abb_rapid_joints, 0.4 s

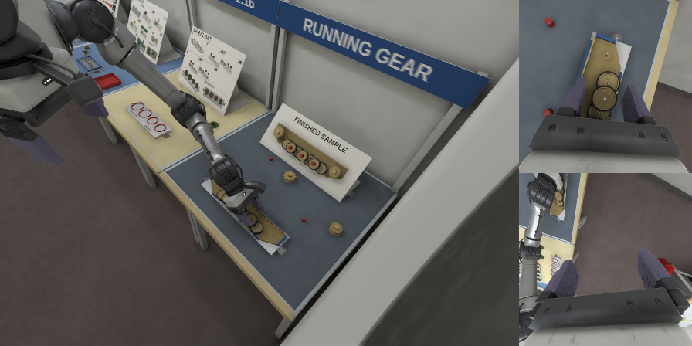R joints 109 11 -84 86 -72 97 46, 496 38 537, 2 6 -100, 51 -86 -5, 94. L joints 17 30 -23 88 12 -57 -146, 592 341 72, 66 11 -75, 16 -99 0, 57. Torso joints 459. Base. Camera 894 21 799, -44 48 -76, 70 71 5
T_ROB_R: MoveAbsJ [108.9,11.2,-84.2,85.6,-72.1,96.8,46.3], vmax, fine, tool0;
T_ROB_R: g_MoveTo 94.0;
T_ROB_L: MoveAbsJ [16.7,29.8,-22.5,88.3,11.8,-57.0,-146.4], vmax, fine, tool0;
T_ROB_L: g_MoveTo 57.5;
Set_torso [459.0];
Set_base [0.0,0.0,0.0];

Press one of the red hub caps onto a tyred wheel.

T_ROB_L: MoveAbsJ [15.0,27.1,-16.5,90.7,4.3,-68.2,-135.0], vmax, fine, tool0;
T_ROB_L: g_MoveTo 49.3;
Set_base [-0.1,0.0,0.0];
